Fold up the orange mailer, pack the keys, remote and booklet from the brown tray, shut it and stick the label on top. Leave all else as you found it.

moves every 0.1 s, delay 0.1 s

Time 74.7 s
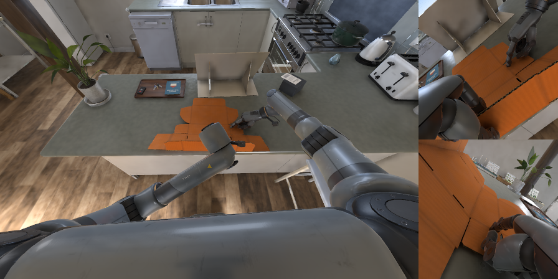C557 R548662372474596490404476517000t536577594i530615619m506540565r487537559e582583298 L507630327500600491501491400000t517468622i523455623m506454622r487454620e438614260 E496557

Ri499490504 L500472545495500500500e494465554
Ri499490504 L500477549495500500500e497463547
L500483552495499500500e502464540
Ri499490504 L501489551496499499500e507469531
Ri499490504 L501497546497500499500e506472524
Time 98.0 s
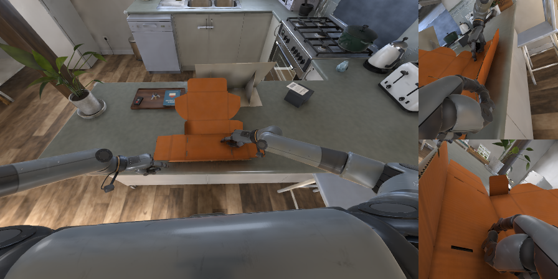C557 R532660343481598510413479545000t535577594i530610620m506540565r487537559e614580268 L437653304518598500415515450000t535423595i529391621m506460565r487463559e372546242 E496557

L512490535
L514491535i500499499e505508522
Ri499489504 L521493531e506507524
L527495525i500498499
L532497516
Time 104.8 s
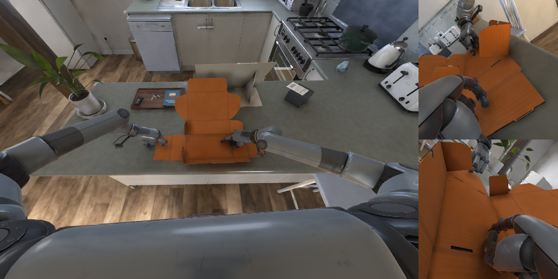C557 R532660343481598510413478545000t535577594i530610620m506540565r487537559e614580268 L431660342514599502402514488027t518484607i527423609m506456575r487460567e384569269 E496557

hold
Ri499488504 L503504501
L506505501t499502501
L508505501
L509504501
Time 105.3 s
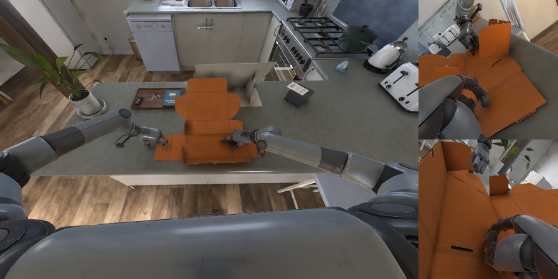C557 R532660343481598510413479545000t535577594i530610620m506540565r487537559e614580269 L432660342513599502402513488028t518485608i527423609m506456575r487460567e385569269 E496557

L507502500
L504499500
Ri499488504 L502497501
L502496501t500499500
L503495501
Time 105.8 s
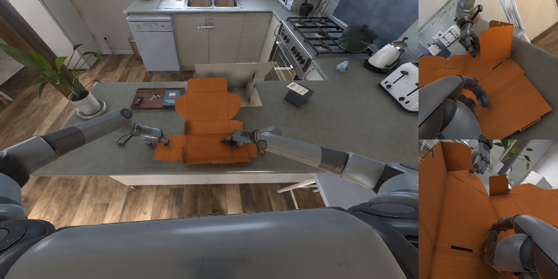C557 R532660343481598510413478545000t535577594i530610621m506540565r487537559e614579268 L435658342513599502402513488030t517486609i527423609m506456575r487460567e385569269 E496557

L504494501t501498499
L505492502
L506491502e498492501
L507489501t501497498
L508486501
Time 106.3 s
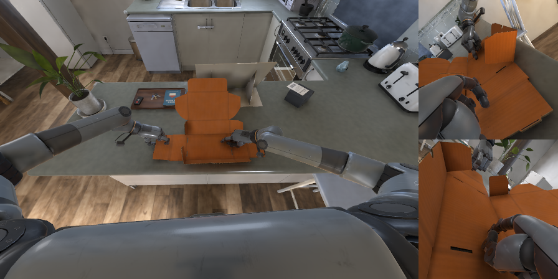C557 R532660343481598510413478545000t535577594i529609621m506540565r487537559e614579268 L436654342513599502402513488030t517486609i527423609m506456575r487460567e384566269 E496557

Ri499490503 L512485501t501496498
L515484501
L518485500
Ri499491503 L522487501
L525490501
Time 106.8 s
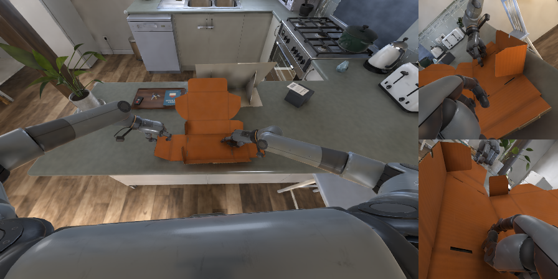C557 R532660343481598510413478545000t535577594i529609621m506540565r487537559e614579268 L441645342513599503402513488028t517485608i527423609m506456575r487460567e382562268 E496557

L527494500
R503511498 L528499500t500498499e504499507
Ri499491503 L525502500e505500508
L515505500t500501500
Lt500502501
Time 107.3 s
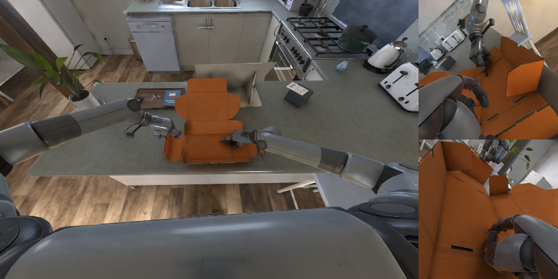C557 R532661343481598510413479545000t535577594i530611620m506540565r487537559e613580268 L452641343513599502402513488025t517481606i527423609m506456575r487460567e383560272 E496557

Lt500503501
Ri499489504 Lt501504502
Lt501505502
R502510499i499488504 L499506500t501499501i500503500
Lt500496501i499505500
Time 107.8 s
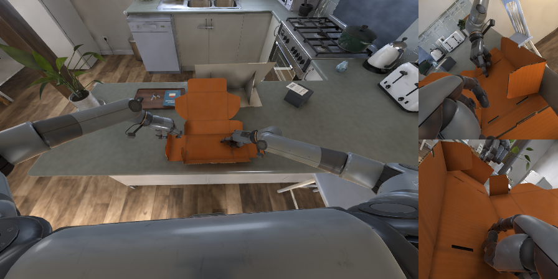C557 R532661343481598510413479545000t535577594i530611620m506540565r487537559e614580268 L453641343513599502402513488026t517483607i527423609m506456575r487460567e383560272 E496557

Ri499488504
L499507501i499505500
Ri499488504 L498508501t501499501i500505500
L498510501i499505500
L499510500t500501502i500505500
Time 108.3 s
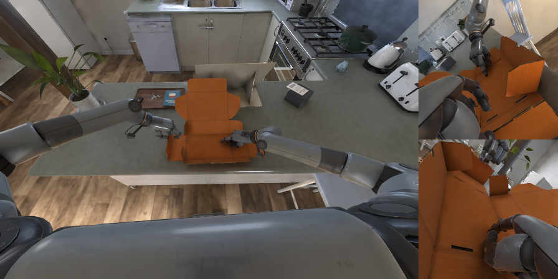C557 R532661343481598510413478545000t535577594i530611621m506540565r487537559e614580269 L452642343513599502402514488014t518475605i526431609m506456575r487460567e383560272 E496557

Ri499488503 L498511500t500501503i500505500
L498512500t499501503i499505500
L496511500t499502504i499505500
Ri499488504 L495509500t499502505i500505500
Ri499487504 L497503501t500504502i500505500
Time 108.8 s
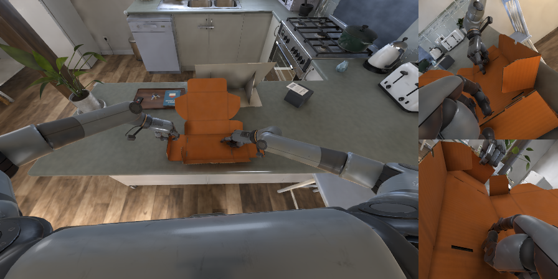C557 R532661343481598510413478545000t535577594i530610620m506540565r487537559e614580268 L451645342513599502402513488008t517472606i525438609m506456575r487460567e384562272 E496557

L497500501i499505500
L497501501i500505500
Ri499488504 L497501501i500505500
L497501501i500505500
L497501502t500499500i500500499
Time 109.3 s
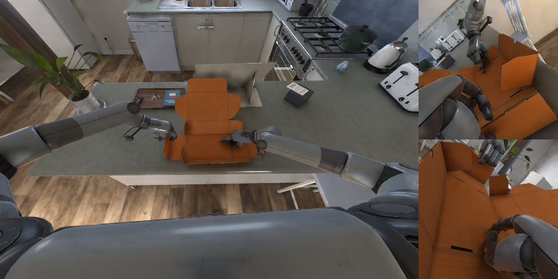C557 R532661343481598510413478545000t535577594i530610620m506540565r487537559e614580268 L450645342514599502402514488008t517476607i525446609m506456575r487460567e383562271 E496557

L497501502t500496499i500501498m500500499r500500499
L497501501t501492498i500504497m500500497r500500497
Lt501489496i499508495
Lt501491497m500500497r500500497
Lt501490497i499507497m500500497r500500497
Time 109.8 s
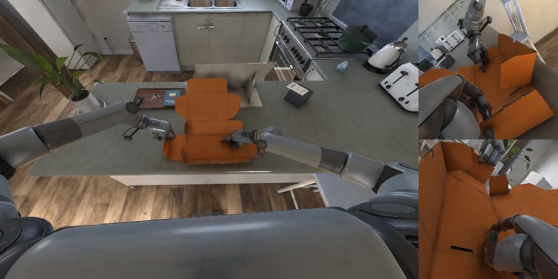C557 R532661343481598510413478545000t535577594i530610621m506540565r487537559e614580268 L448645342514599502402514488000t518469606i524452605m506456572r487460564e383562270 E496557

Ri499489504 L500501502t501490497i499506499m500500497r500500497
L501500502t501490497i499507498m500500497r500500497
L503496502499499502500t501488496i499509496m500500497r500500497
L505490503499499505500t501486494i499509494m500500497
Ri499489503 L509485503499500507500i499510493m500500497r500499498
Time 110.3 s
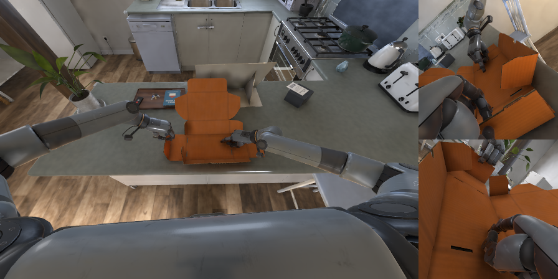C557 R532661343481598510413478545000t535577594i530610621m506540565r487537559e614580268 L449643342512599501402512487000t517468608i524454607m506456568r487460559e383561271 E496557

L515481503499500509500m500500497r500499498
L521479502499500511500
L526479502499500512500e510483519
L531482503498501512500t502486494m500499499r500499499e515485524
L534485503498501512500
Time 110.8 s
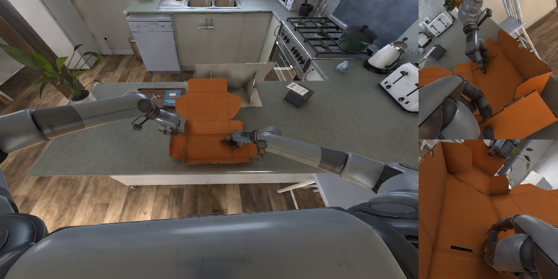C557 R532661343481598510413478545000t535577594i529610621m506540565r487537559e614580268 L458633343492600499401492486000t517468608i524454607m506456564r487459557e385553277 E496557

L538490503498501512500
L537495503498500512500
L524498503499500508500
hold
hold
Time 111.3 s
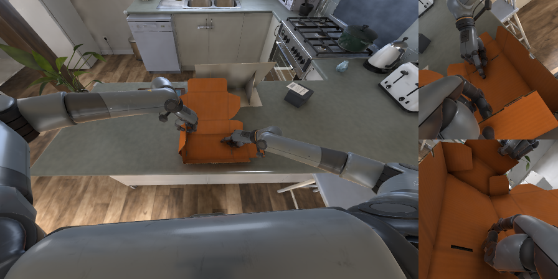C557 R531661343481598510413478545000t535577594i530611620m506540565r487537559e613580268 L473628343473596497405473486000t517468608i524453608m506455564r486458556e396550290 E496557

hold
L486504501500501494500t501493497i500506496
L474505501500501490500t500501500i500501500
L470508500501500489500i500499500
Ri499488504 L473509500501500491500t500502500i500498501
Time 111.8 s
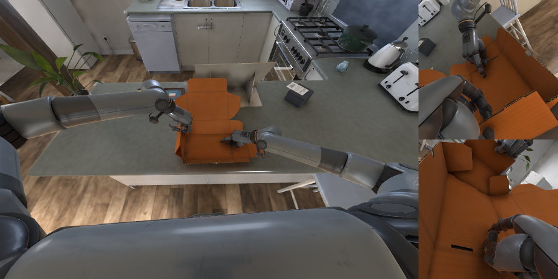C557 R531661343481598510413478545000t535577594i530611620m506540565r487537559e613580268 L466629343482598498403482487000t517469608i524453608m506455564r486458556e392550285 E496557

Ri499488504 L483506501500500494500t500502500i500497501
L495502502t500503500i500497501
L501491502t500508500i501488500m500501504r500501504
L501482501t501510500i502482500m500500506r500501505
L500480498500494499500t500513502i502479500m500500506r500501505e494487493
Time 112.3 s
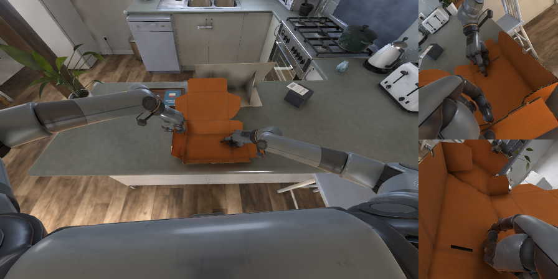C557 R531661343481598510413478545000t535577594i530610620m506540565r487537559e614580268 L461628343489599499402489486009t517476608i525445609m506456566r487458558e387551279 E496557

L499483495500488498500t500513506i502482500m500500506r500501506e491484489
L499488495501485498500t500507504m500501505r500501505e490488486
Ri499488504 L500493494501484498500t500502500m500501504
L500495494501484497500t500497496r500500502
L500497494501484497500t500496496
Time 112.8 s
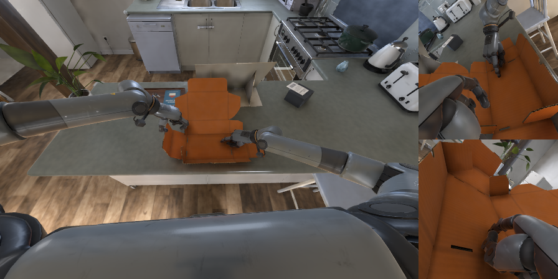C557 R532660343481598510413478545000t535577594i530610620m506540565r487537559e614580268 L461620340493600499407493463032t517488612i527423609m506456574r487460566e382544273 E496557

L500496494501484497500t500497497m500500501
L500496493501484497500
L500497493501484497500
Ri499488504 L500497494501485497500
L500499497501491498500
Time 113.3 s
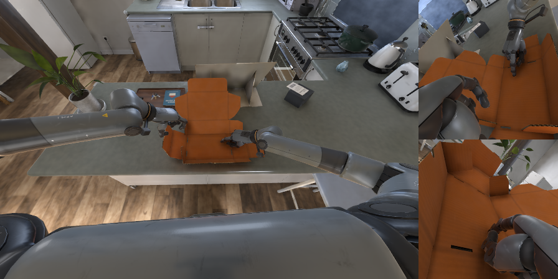C557 R532660343481598510413478545000t535577594i530610621m506540565r487537559e614580268 L461617335499600500423499437028t517484608i527423609m506456575r487460567e378544265 E496557

hold
L500501502499499500500
hold
Ri499488503 L500500502500500500500
hold
L500501502
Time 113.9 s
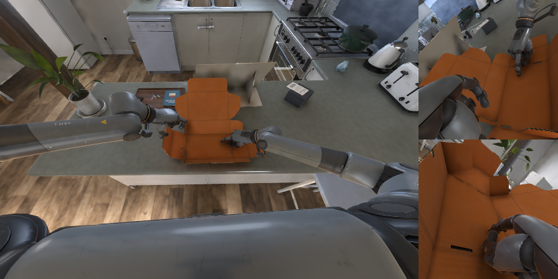C557 R532660343481598510413478545000t535577594i530610621m506540565r487537559e614579268 L461617335500600500427500432028t517484608i527423609m506456575r487460567e377544263 E496557

Lt500502503i500497505m500500504r500500501
Lt500508511i501488513m500498520r500501513
Lt500519514i502478514m500471543r500487540
Lt500525510i502476508m500445544r497456552
Lm500447528r495439540
Lm500462507r496450516
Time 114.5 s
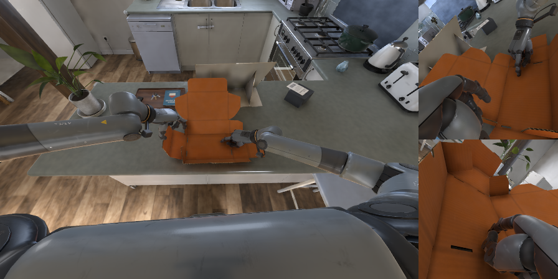C557 R532660343481598510413478545000t535577594i530610620m506540565r487537559e614580268 L461617335500600500426500432069t517502622i528400624m506433617r487449606e377544263 E496557

Lt500504500m500482500r497471501
Lm500491499r499487498
Lt500501500
Ri499487504 L501501501500499500500t500498501i499506502m500502500r500500499
L509504499500493500500t500493502i499512501m500508500r501507500
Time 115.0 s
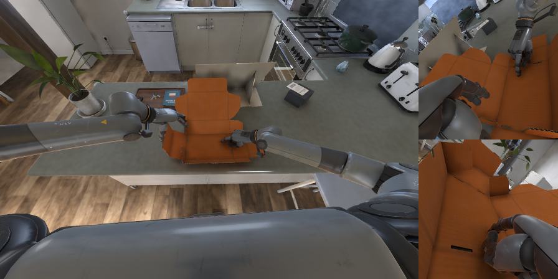C557 R532660343481598510413478545000t535577594i530610620m506540565r487537559e614580268 L461617335500600500426500432096t517513622i529394623m506393625r482394621e377544263 E496557

L518508497499486500500t500489502i499515501m500512500r501512500
L523510496499482500500t500490501i499511500m500512500r501511500
L524510496500482500500t500488500i499509500m500512500r501511500
L524509496501482500500t500490500i500504500m500511500r501510500
L523509496501481500500t500495500i500504500m500505500r500504500e516528517
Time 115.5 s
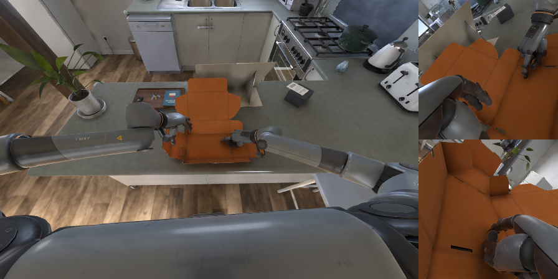C557 R532660343481598510413478545000t535577594i530610620m506540565r487537559e614580268 L470621332500600499445500416074t517500624i527411625m506408625r483407621e380555267 E496557

Ri499488505 L524509495500481500500t500496500m500504500r500504500
L524510494500482500500m500501500
L524512491502482500500t500485499i499508499m500505499
Ri499487504 L523514487504483500500t500498500i500500499m500501500
Ri499485504 L521517479508484500500t500501500i500498500
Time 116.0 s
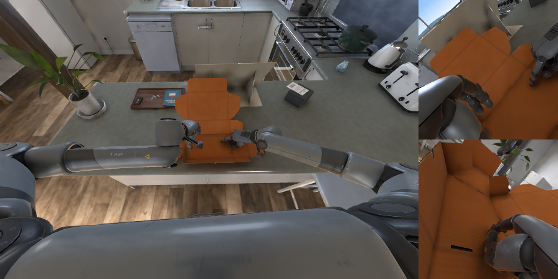C557 R532660343481598510413478545000t535577594i530610621m506540565r487537559e614579268 L483626329500600501478502402058t517490624i527417625m506415624r484414621e391572276 E496557

L519520472511486499500
Ri499486504 L517525472511489499500m500499500e523533494
Ri499488503 L514530477509492500500e521527494
Ri499489503 L508533489506496500500e514519494
Ri499490503 L503532499e506511494
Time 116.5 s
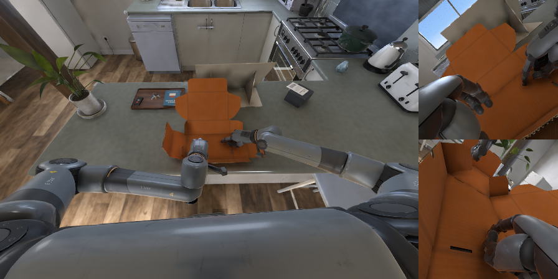C557 R532660343481598510413478545000t535577594i529609621m506540565r487537559e614580268 L494638316499598519503519402059t517491624i527415625m506415625r484415621e404591275 E496557

Ri499489503 L500521503e502505497
L499508502e500501499
hold
hold
hold
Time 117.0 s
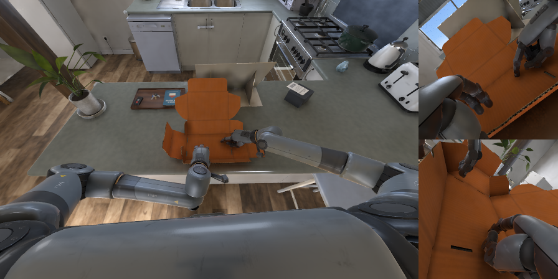C557 R532660343481598510413478545000t535577594i530610620m506540565r487537559e614580268 L494646315499598521503521402060t517491624i527415625m506415625r484415621e406593274 E496557

hold
hold
L501500501
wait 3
L500500514495504500500t500496500i500505500m500505500r500505500
L501500525491507500500
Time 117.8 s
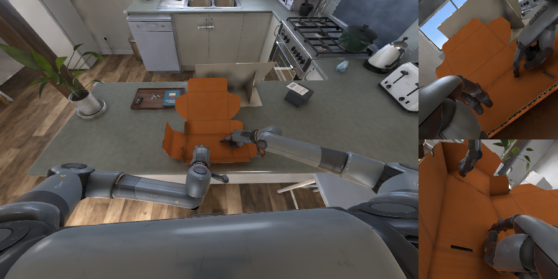C557 R532660343481598510413478545000t535577594i530610620m506540565r487537559e614580268 L495646315499598520502520402060t517491624i527415625m506415625r484415621e406593274 E496557

L500499521491504500500t500496500m500505500r500505500
L499498511492499500500t500501500i500505500m500505500r500505500
L499498506493496500500i500505500m500505500r500505500
L499498506494496500500i500505500m500505500r500505500e503496506
Ri499488504 L499498506494497500500i500505500m500505500r500505500
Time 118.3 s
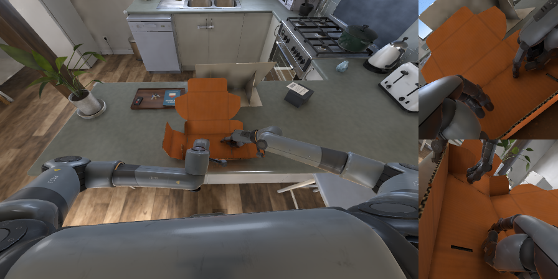C557 R532660343481598510413478545000t535577594i530610620m506540565r487537559e614580268 L494646322500600505501505400050t517490624i526423625m506424625r485423621e405590277 E496557

L499498506493498500500i499505500m500505500r500505500
L499500506493499500500i499506500m500505500r500506500
L500500506494500500500i499506500m500505500r501506500
L500500505494500500500i499506500m500505500r501506500
L500499504495500500500i499506500m500505500r501506500
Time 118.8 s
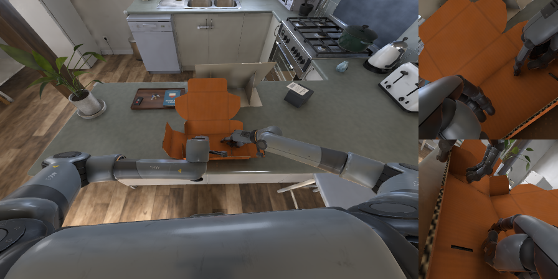C557 R532661343481598510413478545000t535577594i530610620m506540565r487537559e614580268 L494645324500600493503493400043t517491624i525431625m506431625r486432621e406588280 E496557

Ri499487504 L500500501i499506500m500505500r501506500
Ri499487504 L500500499i499506500m500505500r501506500
Ri499487504 L500500498i499506500m500505500r501506500
L500500498i499506500m500505500r501506500
L500501498i499506500m500505500r501506500
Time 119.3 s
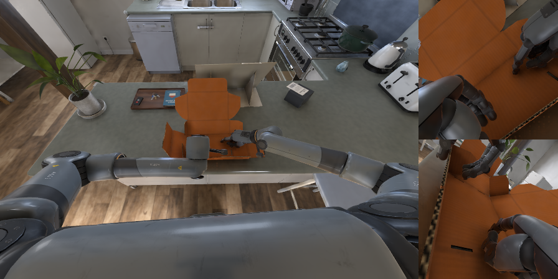C557 R532661343481598510413478545000t535577594i530610620m506540565r487537559e614580268 L494644323500599490503490401035t517491624i525440625m506439625r486441621e407588280 E496557

L500501498i499507500m500505500r501506499
L500500498m500505500r500505499
L500500498i500504499m500505500
Lt500491500i500503499m500501500
Lt500484499i500505498m500502499
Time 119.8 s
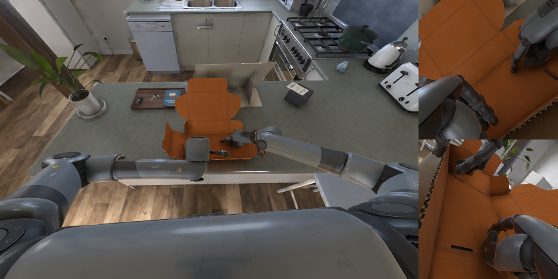C557 R532661343481598510413478545000t535577594i530610620m506540565r487537559e614580268 L494644322500599490503490401026t517490624i524449625m506446625r487448621e406588280 E496557

Lt501478497i499510497m500503498r500504500
Lt502477495i499512495m500505497
Li499509496m500504498
Lt501485497i499508497m500506499
Ri499487504 Lt501487497
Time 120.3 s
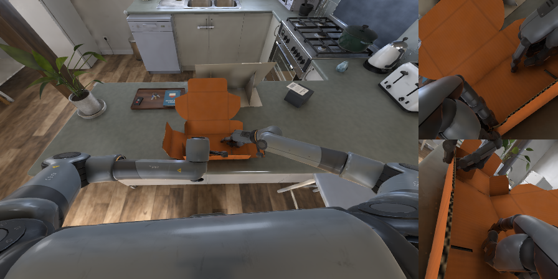C557 R532661343481598510413478545000t535577594i530610621m506540565r487537559e614580268 L494644321500599490503490401001t517471622i523456622m506451622r487452621e406588280 E496557

R503508498 L500501502t501487497i499509496m500505500
R502497499 L500503507t501486496m500504499
R503483500498502496500i499487504 L499505511m500504499
R508472501497506496500 L499505508t502484496
R513466501496510497500i501504499
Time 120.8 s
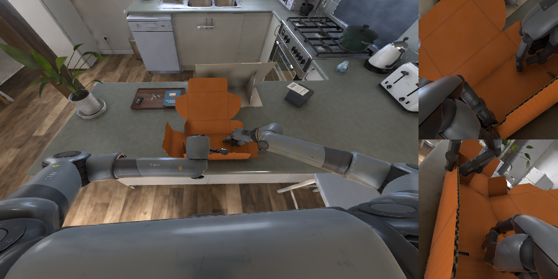C557 R533656342484598508414482548000t535577594i528599624m506540565r487537559e615578267 L494644324500599490504490401000t517471622i523457622m506455623r487452620e407588280 E496557

R519469499496514498500i501508498
R522473499496516498500i501509497
R523476500495517498500t501500500i501507497
R522476500495517499500
R522476500495517499500i500503499
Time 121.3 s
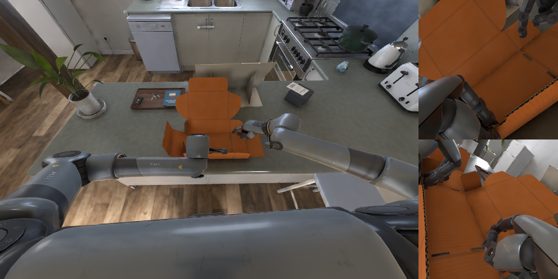C557 R544640342489599504430490571000t535577594i529608621m506540565r487537559e621570259 L494644324500599490503490401000t517471623i523456622m506455623r487452620e407588280 E496557

R521478501494517498500
R519481504494517498500
R515484506493516499500
R511486508492515500500
R510487510492515500500
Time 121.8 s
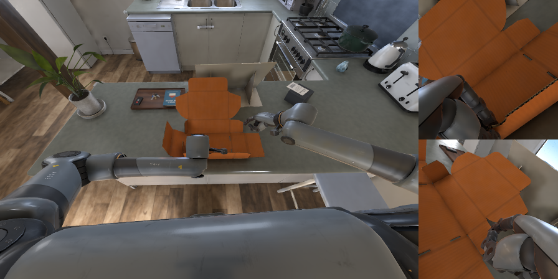C557 R554628343491599495456500590000t536577594i530610621m506540565r487537559e625563254 L494644324500599490503490401000t517471623i523456622m506455623r487452620e407588280 E496557

R510488510492516499500
R509489509493515499500
R505494506495509500500
R501498503498503500500
R500501501
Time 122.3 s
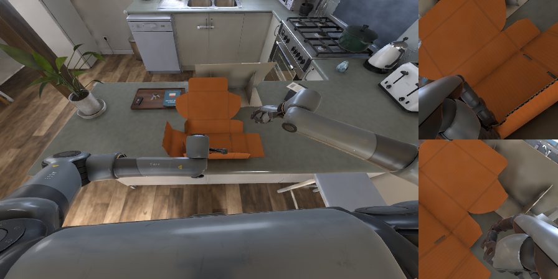C557 R558623346489598486478512597000t536577594i530610621m506540565r487537559e624562258 L494644324500599490503490401000t517471623i523456622m506455623r487452620e407588280 E496557

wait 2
Rt500492510i500503498m500500505r500500501
Rt497464528i501510494m500508527r500500516
Rt489418528i502516489m500539548r499521546 Lt503484495i499507496m500504498
Rt484400506i502516488m500575541r495567552
Rt484424491i501511491m500584515r493586530
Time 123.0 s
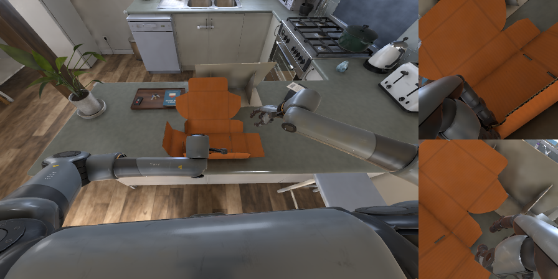C557 R558623346489598486478511597022t533545621i531619615m506547592r487537578e624562258 L494644324500599490503490401000t517471623i523456622m506455623r487452620e407588280 E496557

Rt490456481r494568503
Rm500525491r497532491
Rr498516492
Rt499496495
hold
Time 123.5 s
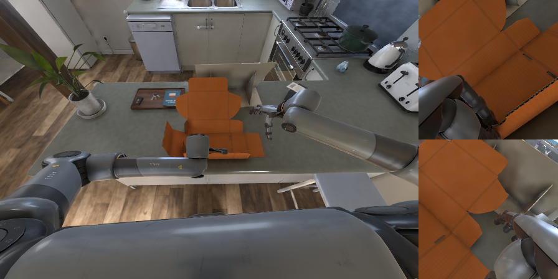C557 R558623346489598486478511597096t517465608i532630606m506631608r480625608e624562258 L494645324500599490503490401000t517470622i523456622m506456623r487452620e407588280 E496557

hold
R498509511496506501500
R495518520492513501500
R492521524490515501500
R492521524490515501500t500499499
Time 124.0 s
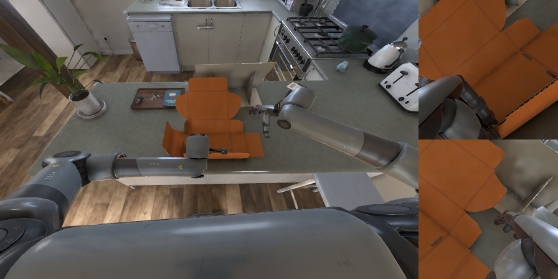C557 R557627351486597481487517598096t517464607i532630606m506631608r480631604e621568263 L494645324500599490503490401000t517470622i523456622m506455623r487452620e407588280 E496557

R493523523491515501500
R494526521492514501500
R495529514495510500500
R496530507498505500500
R489523502
